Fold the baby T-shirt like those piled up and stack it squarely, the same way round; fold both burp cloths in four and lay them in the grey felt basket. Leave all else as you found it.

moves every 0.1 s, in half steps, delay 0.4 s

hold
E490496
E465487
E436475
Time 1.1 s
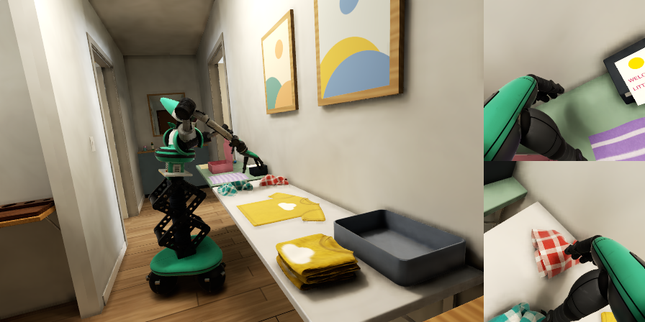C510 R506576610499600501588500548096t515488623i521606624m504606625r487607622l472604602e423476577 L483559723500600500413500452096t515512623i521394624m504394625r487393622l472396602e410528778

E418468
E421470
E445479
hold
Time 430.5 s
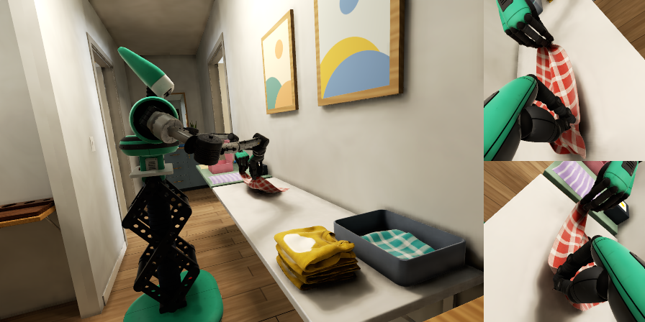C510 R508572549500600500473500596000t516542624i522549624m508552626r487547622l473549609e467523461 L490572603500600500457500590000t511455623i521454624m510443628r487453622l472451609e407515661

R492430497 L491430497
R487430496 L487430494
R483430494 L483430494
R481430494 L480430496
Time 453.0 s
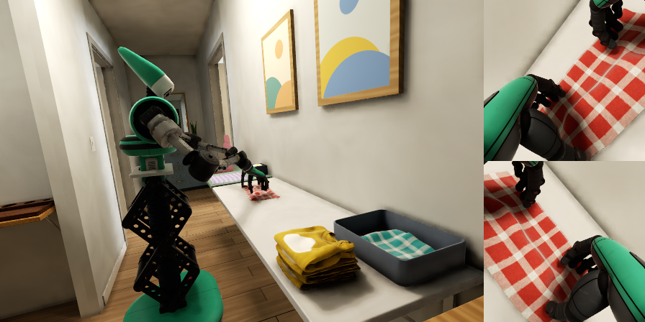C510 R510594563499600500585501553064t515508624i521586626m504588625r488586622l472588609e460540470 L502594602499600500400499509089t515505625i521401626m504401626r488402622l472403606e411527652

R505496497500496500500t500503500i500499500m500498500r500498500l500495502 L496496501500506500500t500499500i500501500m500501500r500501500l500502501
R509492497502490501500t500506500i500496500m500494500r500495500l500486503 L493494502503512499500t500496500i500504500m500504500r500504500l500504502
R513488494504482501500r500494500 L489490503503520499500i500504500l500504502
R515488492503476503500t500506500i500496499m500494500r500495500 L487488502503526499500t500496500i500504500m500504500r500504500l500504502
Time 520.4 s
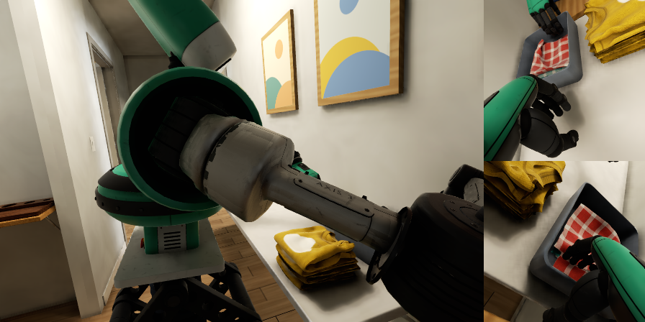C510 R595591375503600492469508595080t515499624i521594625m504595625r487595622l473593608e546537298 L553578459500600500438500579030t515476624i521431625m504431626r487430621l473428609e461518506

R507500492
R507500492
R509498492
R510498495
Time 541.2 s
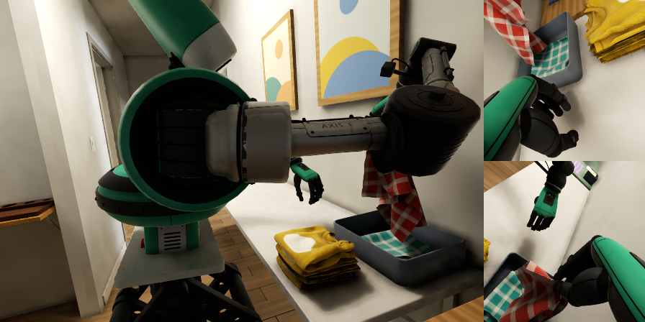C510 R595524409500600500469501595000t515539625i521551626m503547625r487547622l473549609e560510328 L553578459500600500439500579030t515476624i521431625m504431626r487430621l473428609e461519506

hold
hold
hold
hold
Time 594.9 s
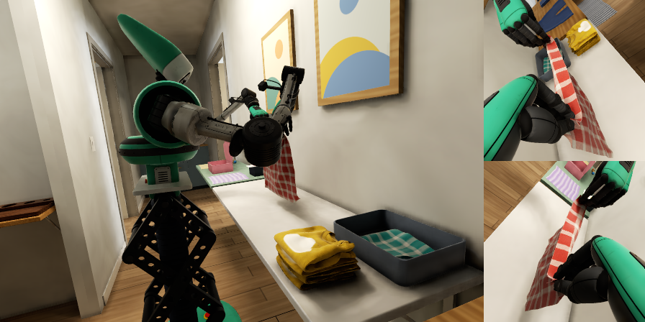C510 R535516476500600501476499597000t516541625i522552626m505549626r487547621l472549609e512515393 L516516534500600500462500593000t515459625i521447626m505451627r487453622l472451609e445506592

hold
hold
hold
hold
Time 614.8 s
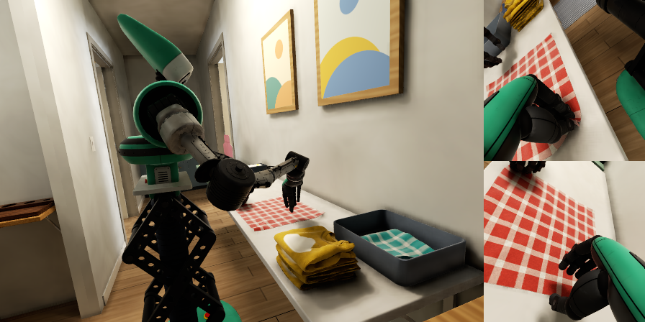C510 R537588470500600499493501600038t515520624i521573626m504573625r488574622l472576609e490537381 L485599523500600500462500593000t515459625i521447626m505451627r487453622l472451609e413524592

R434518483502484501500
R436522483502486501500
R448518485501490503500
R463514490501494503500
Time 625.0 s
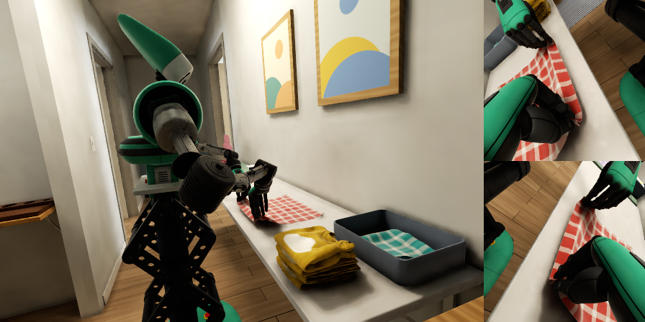C510 R506590466500600500474500597000t515542624i522553626m503549626r488547622l473549609e480533369 L488590523500600500462500593000t515459625i521447626m505451627r487453622l472451609e414522593

R502496501 L502496501
hold
hold
hold
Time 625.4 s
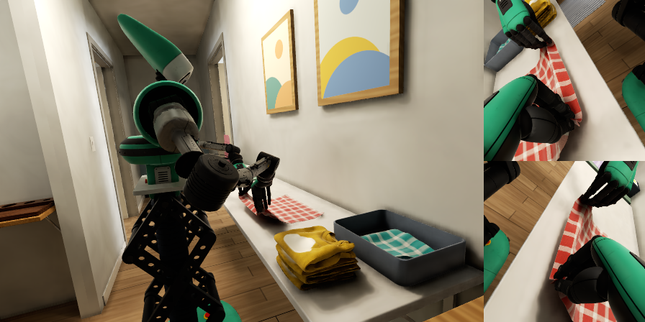C510 R509585467500600499476501597000t515542624i522553626m503549626r488547622l473549609e482532369 L491584524500600500462500593000t515459625i521447626m505451627r487453622l472451609e416521594

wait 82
R504486501 L504486501e505490504
R509468503 L509470503
R515450505 L516454508
R519440506 L518442508
R521432507 L518434508
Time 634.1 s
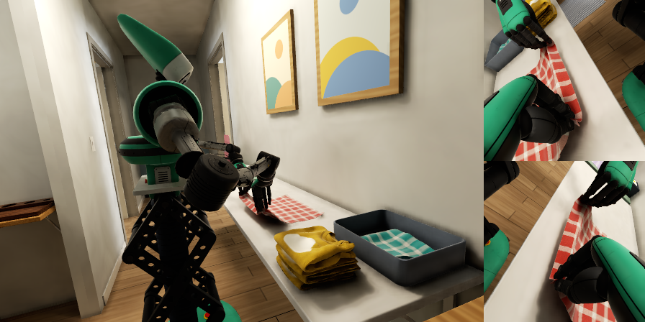C510 R509584467500600499476501597000t515542624i522553626m503549626r488547622l473549609e482532369 L491584524500600500462500593000t515459625i521447626m505451627r487453622l472451609e416521594

R519430506 L518432508
R517430506 L517434506
R516432508 L515434505
R516432508 L515432505
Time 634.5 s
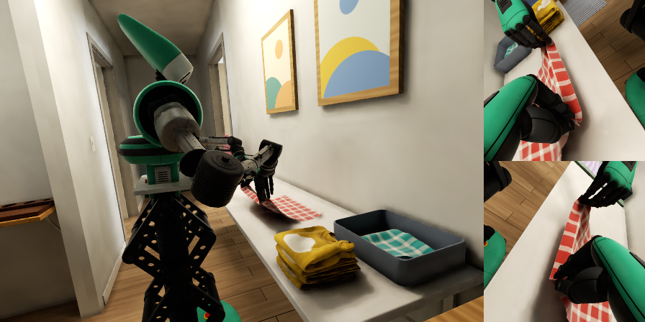C510 R513573468500600499476501597000t515542624i522553626m503549626r488547622l473549609e485530370 L494573526500600500462500593000t515459625i521447626m505451627r487453622l472451609e418518595

R515432505 L517432506
R515430505 L517430506
R513430504 L513430504
R509430503 L508430503
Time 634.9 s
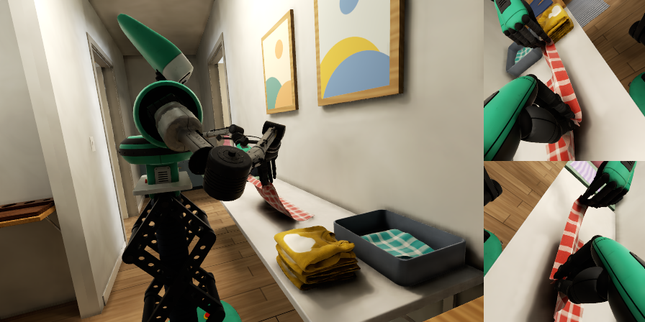C510 R516558470500600500476500597000t515542624i522553626m503549626r488547622l473549609e491528373 L498558527500600500462500593000t515459625i521447626m505451627r487453622l472451609e421515596

R504430501 L504430501
R502428501 L502430501e523480499
R500432500500502500500 L500432500e521478501
R500444500 L500444500
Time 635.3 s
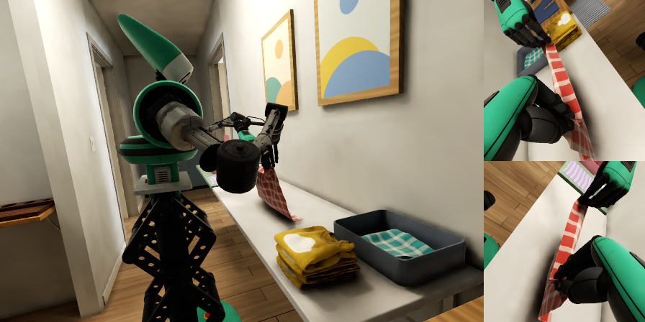C510 R519543471500600499476501597000t515542624i522553626m503549626r488547622l473549609e497526377 L501543528500600500462500593000t515459625i521447626m505451627r487453622l472451609e425513596

R500460500 L500460500
R500478500 L500478500
hold
hold
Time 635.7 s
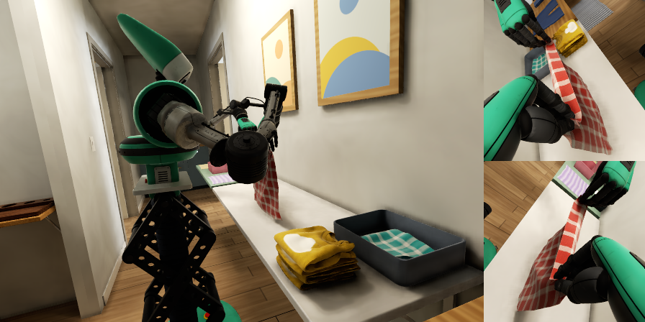C510 R520528471500600500476500597000t515542624i522553626m503549626r488547622l473549609e502522381 L501528528500600500462500593000t515459625i521447626m505451627r487453622l472451609e430509596

hold
hold
hold
hold
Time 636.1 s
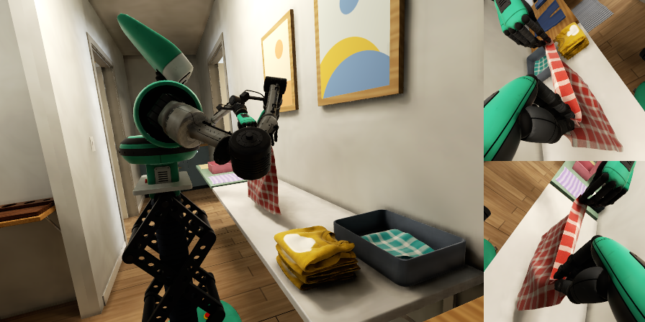C510 R520524471500600500476500597000t515542624i522553626m503549626r488547622l473549609e504520383 L501524528500600500462500593000t515459625i521447626m505451627r487453622l472451609e432507596

hold
hold
hold
hold
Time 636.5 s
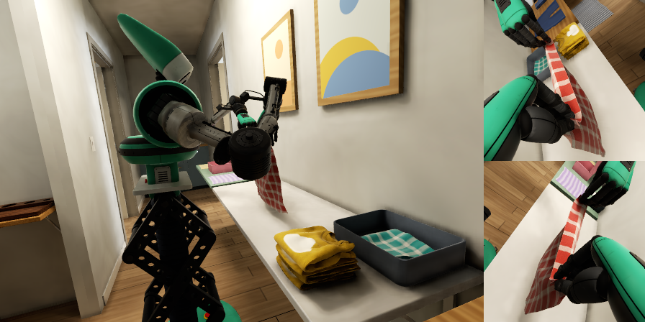C510 R520524471500600500476500597000t515542624i522553626m503549626r488547622l473549609e504520383 L501524528500600500462500593000t515459625i521447626m505451627r487453622l472451609e432507596

hold
hold
hold
hold
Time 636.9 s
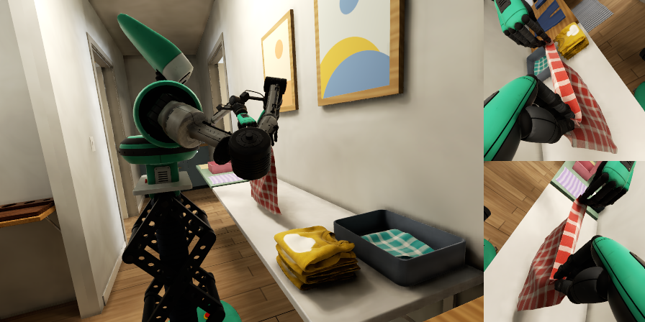C510 R520524471500600500476500597000t515542624i522553626m503549626r488547622l473549609e504520383 L501524528500600500462500593000t515459625i521447626m505451627r487453622l472451609e432507596

hold
hold
hold
hold
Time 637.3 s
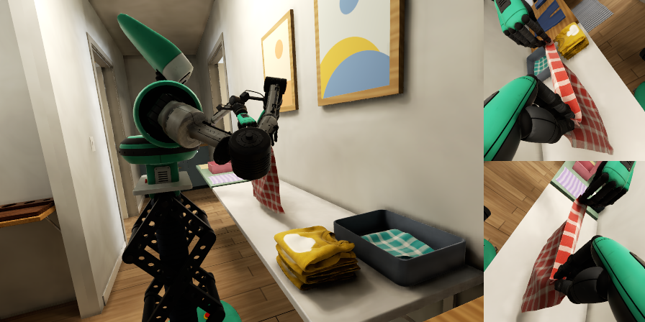C510 R520524471500600500476500597000t515542624i522553626m503549626r488547622l473549609e504520383 L501524528500600500462500593000t515459625i521447626m505451627r487453622l472451609e432507596

hold
hold
hold
hold
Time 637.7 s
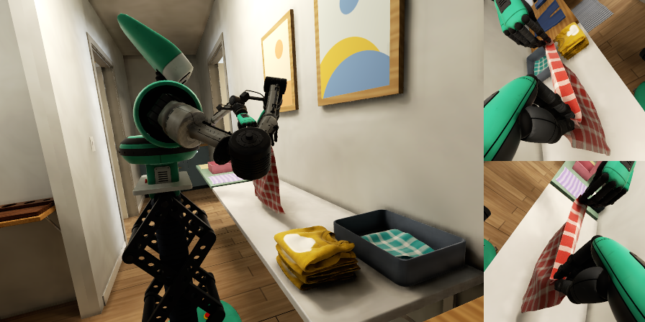C510 R520524471500600500476500597000t515542624i522553626m503549626r488547622l473549609e504520383 L501524528500600500462500593000t515459625i521447626m505451627r487453622l472451609e432507596

hold
hold
hold
hold
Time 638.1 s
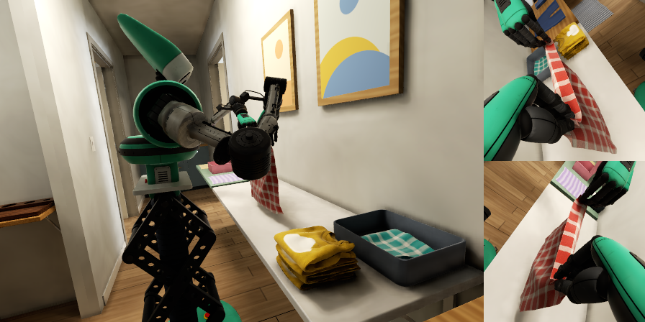C510 R520524471500600500476500597000t515542624i522553626m503549626r488547622l473549609e504520383 L501524528500600500462500593000t515459625i521447626m505451627r487453622l472451609e432507596

hold
hold
hold
hold
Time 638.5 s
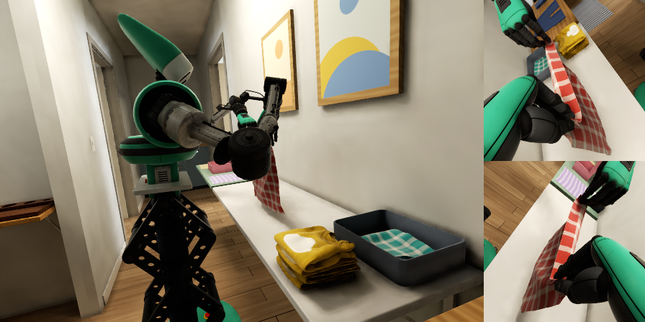C510 R520524471500600500476500597000t515542624i522553626m503549626r488547622l473549609e504520383 L501524528500600500462500593000t515459625i521447626m505451627r487453622l472451609e432507596

hold
hold
hold
hold
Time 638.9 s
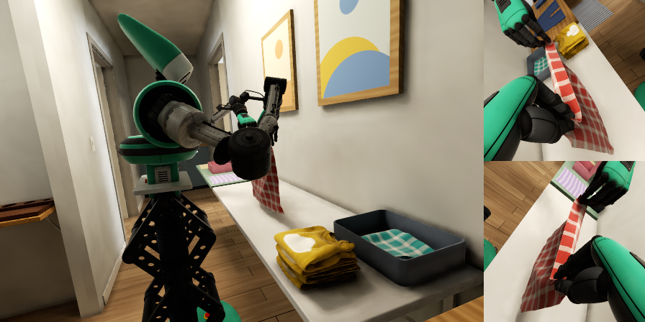C510 R520524471500600500476500597000t515542624i522553626m503549626r488547622l473549609e504520383 L501524528500600500462500593000t515459625i521447626m505451627r487453622l472451609e432507596

hold
hold
hold
R504512501 L504512501502500501500
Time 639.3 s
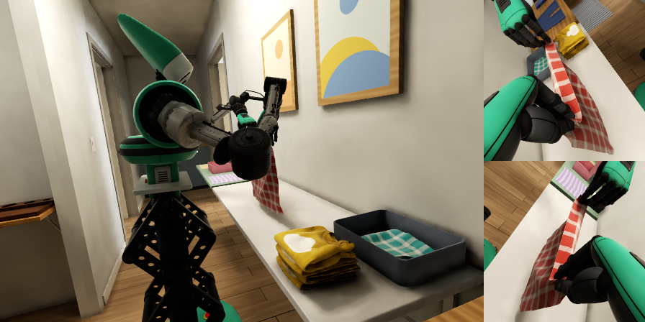C510 R520524471500600500476500597000t515542624i522553626m503549626r488547622l473549609e504520383 L501524528500600500462500593000t515459625i521447626m505451627r487453622l472451609e432507596

R511524504 L509526503
R522534505502498501500 L519534506
R531534508 L530534510
R538528513 L538528513
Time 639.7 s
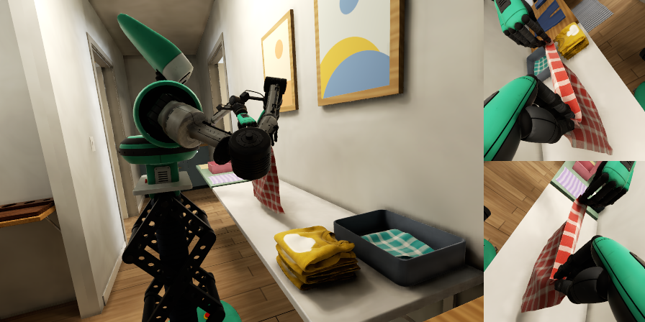C510 R520524471500600500476500597000t515542624i522553626m503549626r488547622l473549609e504520383 L501524528500600500462500593000t515459625i521447626m505451627r487453622l472451609e432507596

R546520515 L546518515
R553512518 L553512518500500500500
R557510519 L559512519
R559510519 L559512519
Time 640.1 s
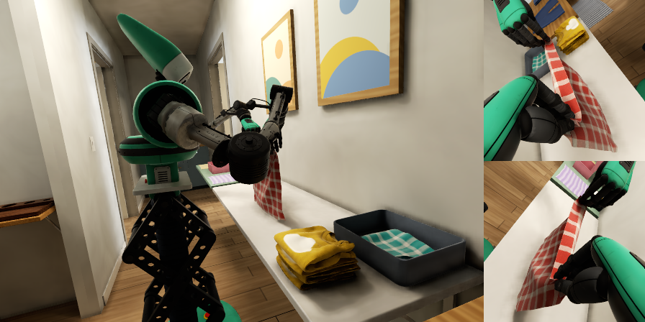C510 R525531472499600500475499597000t515542624i522553626m503549626r488547622l473549609e503523383 L506532530500600500462499593000t515459625i521447626m505451627r487453622l472451609e433510595

R557514519 L555512518
R553518518 L553516518
R549520516 L549522516
R548526514 L547528516
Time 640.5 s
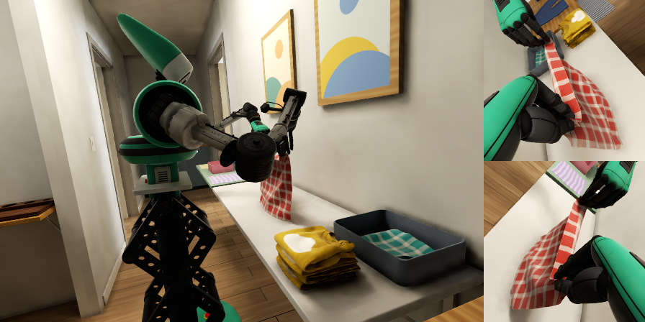C510 R537535476499600500475499597000t515542624i522553626m503549626r488547622l473549609e507524389 L518535534499600500462500593000t515459625i521447626m505451627r487453622l472451609e440513592

R546530515 L545530517e526500485
R544534514 L543534516
R542534514 L544536514
R540536513 L540538513
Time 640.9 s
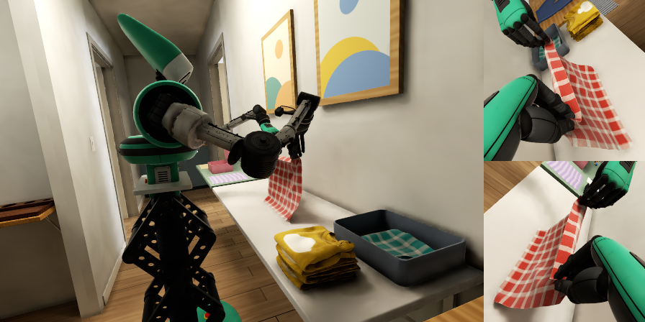C510 R549539480499600500475499597000t515542624i522553626m503549626r488547622l473549609e510523397 L530539537499600500462500593000t515459625i521447626m505451627r487453622l472451609e448514588

R538538513 L538538513
R539540511 L536540512
R534542511 L534540511
R527536509 L527536509
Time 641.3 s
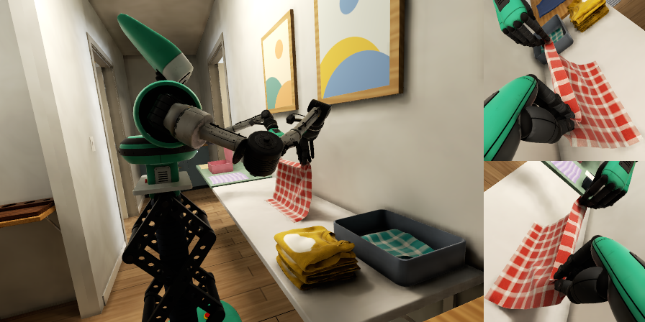C510 R558547483499600501475499597000t515542624i522553626m503549626r488547622l473549609e512524403 L540547541499600500462500593000t515459625i521447626m505451627r487453622l472451609e454515584

R519526506 L519526506
L509512503
R500502500 L502502501
hold
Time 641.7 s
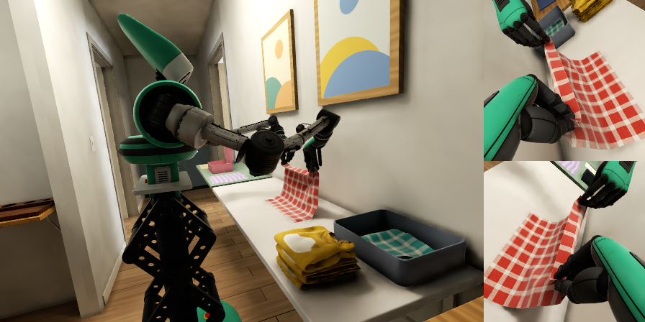C510 R566556486499600500475499597000t515542624i522553626m503549626r488547622l473549609e514524410 L547556543499600500462500593000t515459625i521447626m505451627r487453622l472451609e459517579

hold
hold
hold
hold
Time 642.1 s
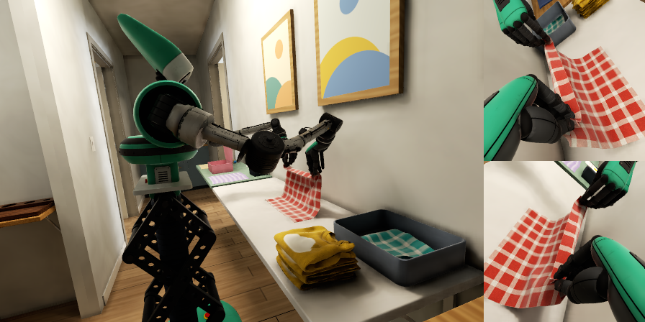C510 R568558487500600501475499597000t515542624i522553626m503549626r488547622l473549609e514524412 L549558544499600500462500593000t515459625i521447626m505451627r487453622l472451609e461518576

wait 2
R506506502 L504506501
R511512504498500499500 L509514505
R515520505 L515522507
R519526506 L519526506
R519530506 L519530506
R517532506 L517532506
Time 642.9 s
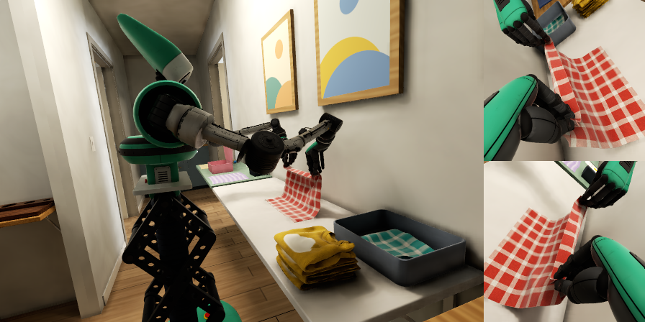C510 R568559487500600501476499597000t515542624i522553626m503549626r488547622l473549609e514524413 L549559544500600500462500593000t515459625i521447626m505451627r487453622l472451609e462518576

R515532505i497476488 L513532506503500499500
R513532504 L511532504
R511536504 L511536504
R512538502 L511538504
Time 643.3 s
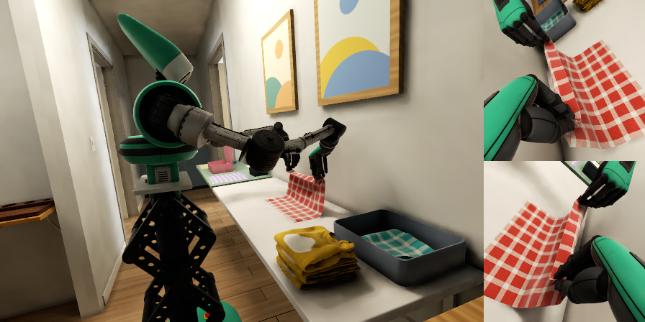C510 R572564488500600500475500597000t515542624i522553626m503549626r488547622l473549609e515524417 L553565545499600500462500593000t515459625i521447626m505451627r487453622l472451609e465519573

R512536502 L511536504
R508532503 L508534503
R498526499 L498528499
R487522496 L486522498
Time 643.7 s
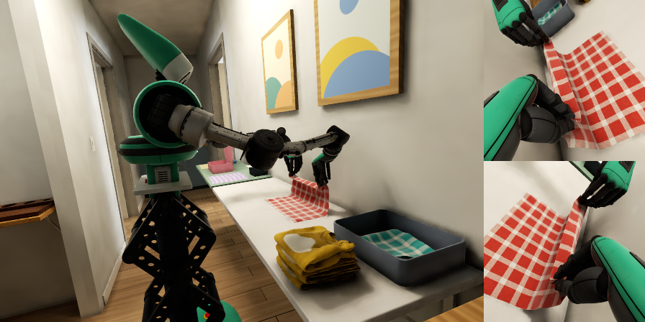C510 R575572489500600500475500597000t515542624i522553626m503549626r488547622l473549609e515524422 L556572546500600501462499593000t515459625i521447626m505451627r487453622l472451609e468520569

R473518491 L473516491
R464516488 L464512488e462518534
R462514487e484524453 L462512487e462514532
R464512488500500500500 L464514488
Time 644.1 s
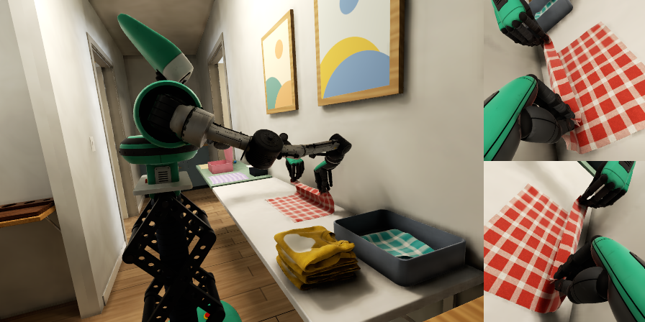C510 R576580490500600500475500597000t515542624i522553626m503549626r488547622l473549609e515524426 L557580547500600501462499593000t515459625i521447626m505451627r487453622l472451609e470521565

R466514489 L466514489
R468514489 L468514489498500499500
R468514489 L468512489
R466514489 L468512489
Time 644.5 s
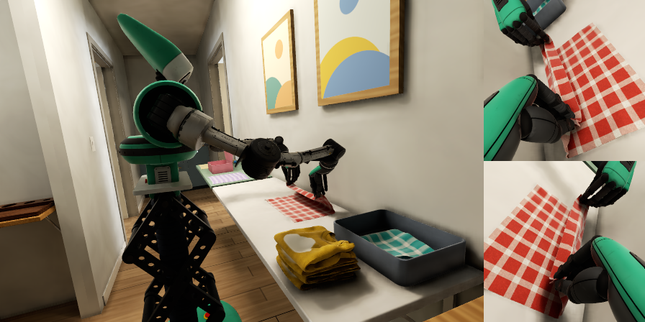C510 R570583487500600500476500597000t515542624i522553626m503549626r488547622l473549609e511530417 L551583545500600501462499593000t515459625i521447626m505451627r487453622l472451609e463525571

R466514489 L468514489
R468516489 L468516489
R470518490 L468516489
R470518490 L467518491
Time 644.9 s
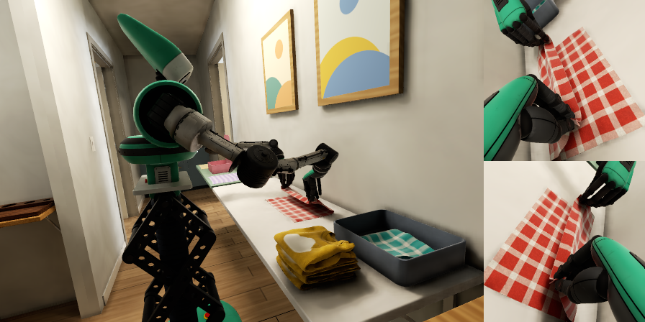C510 R563586485501600500476501597000t515542624i522553626m503549626r488547622l473549609e508534410 L544586542500600501462500593000t515459625i521447626m505451627r487453622l472451609e455528575

R470518488 L470518490
R470518490 L472518491
R475516492 L475516492
R483512494 L483512494
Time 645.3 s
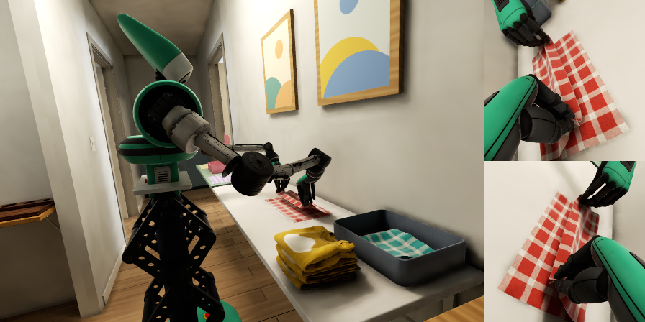C510 R556590483500600500476500597000t515542624i522552626m503549626r488547622l473549609e504537404 L537590540500600501462500593000t515459625i521447626m505451627r487453622l472451609e449531578

L491506497
hold
hold
hold
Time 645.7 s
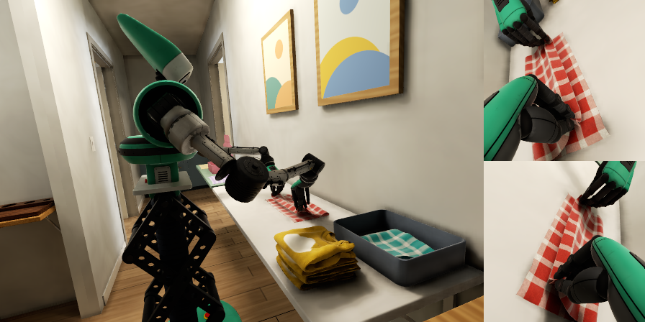C510 R549593481501600500476501597000t515542624i522552626m503549626r488547622l473549609e500539399 L531594538500600501462499593000t515459625i521447626m505451627r487453622l472451609e444532580

hold
R496502499 L498500499
R492504497 L494502498
R489506494 L492506497
R487508494 L491508497499502502500
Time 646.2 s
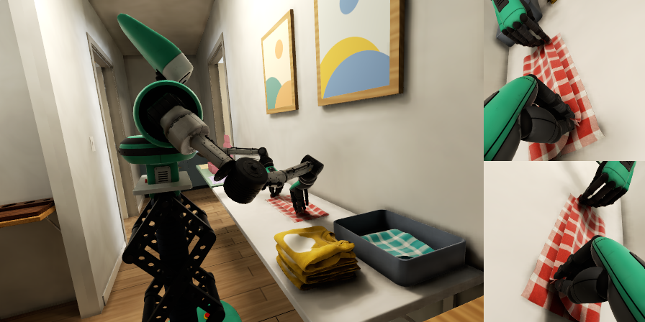C510 R549594480500600500476500597000t515542624i522552626m503549626r488547622l473549609e500540399 L529594538500600501462500593000t515459625i521447626m505451627r487453622l472451609e443533580

R487510496 L489510496
R487510496 L489510494
R487510496 L491510497
R487510496502500501500 L491510497
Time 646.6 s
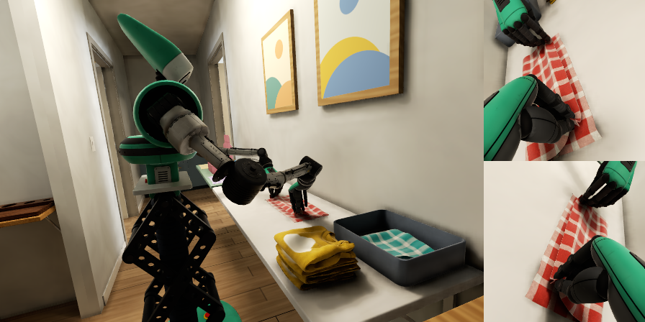C510 R547595480500600500476500597000t515542624i522552626m503549626r488547622l473549609e499540398 L528595537500600501462500593000t515459625i521447626m505451627r487453622l472451609e443533580

R491508497 L492508497
R494506498 L494506498
R496504499
hold
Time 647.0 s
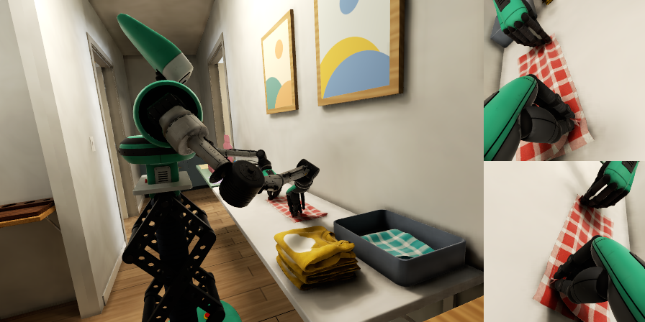C510 R544598479500600500476500597000t515542624i522552626m503549626r488547622l473549609e497541396 L526598537499600500463500593000t515459625i521447626m505451627r487453622l472451609e442534580

hold
R501498498i497477489m503488493r500501500 L499500502m501513492
R501498496t504526486i498486493m502495495r499506500l498505501 L499498504t504473486i499514493m500505495r500495501l499495501
R501498496t502502497i499503498m501509499r500513501l498515501 L498498506498498499500t501497496i500497498m500489500r500489500l499487502
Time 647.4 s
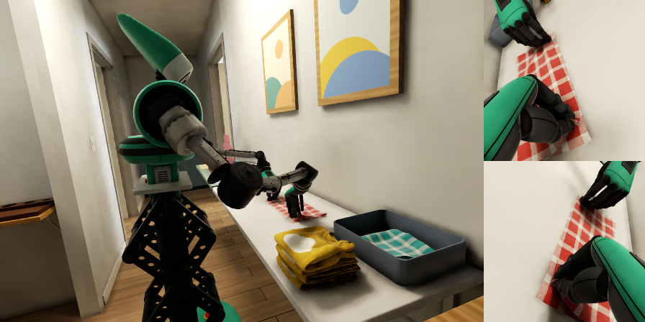C510 R543599478500600500476500597000t515542624i522552626m503549626r488547622l473549609e496542395 L525599536499600500463500593000t515459625i521447626m505451627r487453622l472451609e441534580

R500500494t500484500i499515499m502518500r500520500l500517500 L496500505t500515500i499485499m500482499r500480500l500480501
R500500494t501480501i500517500m501518500r500514500l500514500 L496500505t499519500i498485499m501486499r500485500l501485500e498494506
R502498494t500480502i500514500m501514500r500508499l501506499 L498498506t500519501i499486500m500488499r501491499l501493499
R502498494t500492501i500505500m501505500r500505500l501506499 L500498506t500508500i500495500m500494500r501495500l501495499
R502498494t500499500i500499500m500501500 L498500506t500501501m500497501
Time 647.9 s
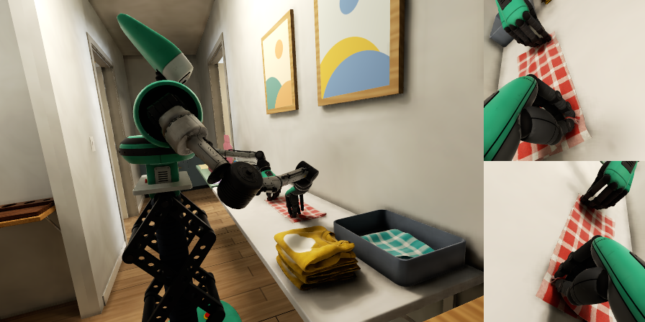C510 R543599478500600500476500597000t514543623i521557626m503554625r487556622l471559610e496541395 L525599537500600500462500593000t515458623i522445625m504445626r487445622l471442610e440534581

R502498494 L498500506
R502498494498500499500 L496498505
R501500496 L496498505
R501500498
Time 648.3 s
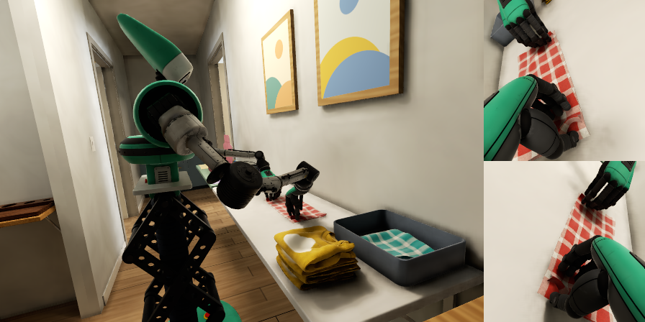C510 R543599476500600500476500597032t515523625i521571625m504570625r487568622l472570609e496541394 L524599538500600499462500593032t515477624i521430625m504430625r488432622l472430609e440533582

hold
L500500500
hold
hold
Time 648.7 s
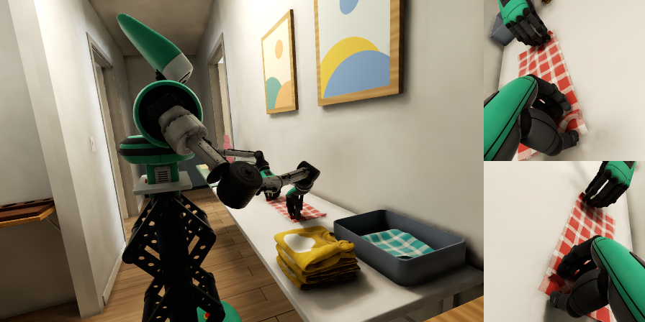C510 R544599475500600499476501597030t515524624i521569626m504570625r487570622l473572609e496541393 L524598539500600499462500593031t515476625i521430625m504430626r488430622l472428609e439533582

R501488498 L500488500501500498500
R501476498 L500476500
R503464499502500501500 L499466502
R503458499501500503500 L499460504
R506458500 L497458509500496500500
R512460502 L492462516500492500500
